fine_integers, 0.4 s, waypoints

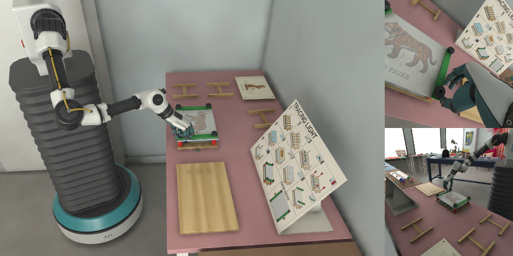R 410 -496 78, 0 0 -100, 89 -45 0, 25, tips 15 26 125, 24 67 125, 6 65 125, -10 40 66, -22 39 60. Base. Camera 51 -1410 906, 32 71 -62, 92 -40 1
41035,-49642,7768,-26768,-16428,70,2519,1541,2599,12467,2353,6737,12533,600,6500,12485,-963,4031,6564,-2159,3902,5958,0,0,0

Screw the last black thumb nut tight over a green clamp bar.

40102,-46191,7900,-26207,-17411,89,2555,1672,2770,12394,2378,6696,12566,610,6755,12512,-965,4032,6566,-2146,3902,5969,-16,-9,2
